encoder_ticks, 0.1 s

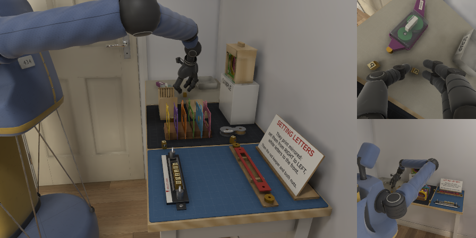R joints 102 3 -105 85 -48 25 136, 728 337 46, -17 47 -87, 72 66 21, 29, tips 0 -26 177, 15 25 178, -15 25 178. Torso joints 535. Base. Camera 792 -1012 481, -6 91 -41, 100 7 0
3205,2085,855,3012,1502,2330,3593,29,0,-26,177,15,25,178,-15,25,178,535,0,0,2048

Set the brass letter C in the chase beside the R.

3195,2084,852,3012,1505,2321,3590,24,0,-22,176,15,23,177,-15,22,177,535,0,0,2048
